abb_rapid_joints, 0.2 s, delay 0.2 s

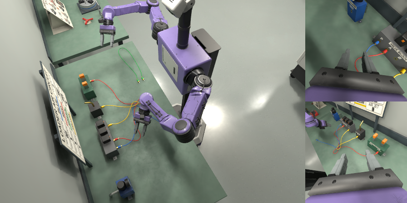R joints 103 111 92 121 110 79 -71, 412 -360 1169, 45 67 -59, 83 -56 -1, 56. L joints 100 46 60 131 3 123 91, 455 235 975, 52 50 -69, 70 -71 1, 38. Torso joints 809. Base. Camera 545 753 2155, -18 -49 -85, -90 43 -5
T_ROB_R: MoveAbsJ [102.8,111.1,92.2,120.9,109.9,79.2,-71.3], vmax, fine, tool0;
T_ROB_R: g_MoveTo 56.3;
T_ROB_L: MoveAbsJ [100.1,46.1,60.1,130.7,2.7,123.1,90.6], vmax, fine, tool0;
T_ROB_L: g_MoveTo 38.3;
Set_torso [808.8];
Set_base [0.0,0.0,0.0];

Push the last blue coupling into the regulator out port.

T_ROB_L: MoveAbsJ [99.3,38.7,61.0,129.7,7.1,142.4,101.7], vmax, fine, tool0;
T_ROB_L: g_MoveTo 41.3;
